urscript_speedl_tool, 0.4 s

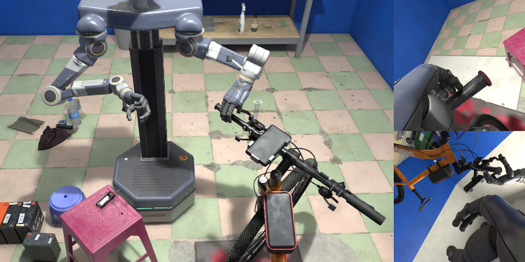R -229 952 1141, -4 -1 -100, 100 0 -4, 31, tips 15 23 124, 24 70 126, 7 70 125, -10 40 66, -21 39 59. L 144 881 1094, 0 100 0, 67 0 75, 77, tips 15 8 124, 21 -83 126, 5 -85 125, -11 -84 120, -21 -39 60. Camera 1933, 1 66 75, 100 -2 0

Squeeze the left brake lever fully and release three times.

speedl(in_tool([0.000, 0.003, 0.001, 0.00, 0.00, 0.00]), a=5) # right
rq_move(171) # right
set_thumb([0.000, 0.000, 0.000]) # right
set_index([0.000, 0.000, 0.000]) # right
set_middle([0.000, 0.000, 0.000]) # right
set_ring([0.000, 0.000, 0.000]) # right
set_little([0.000, 0.000, 0.000]) # right
speedl(in_tool([0.000, 0.000, 0.000, 0.00, 0.00, 0.00]), a=5) # left
rq_move(0) # left
set_thumb([-0.008, 0.043, -0.022]) # left
set_index([0.000, 0.000, 0.000]) # left
set_middle([0.000, 0.002, 0.001]) # left
set_ring([0.000, 0.002, 0.001]) # left
set_little([0.000, 0.000, 0.000]) # left
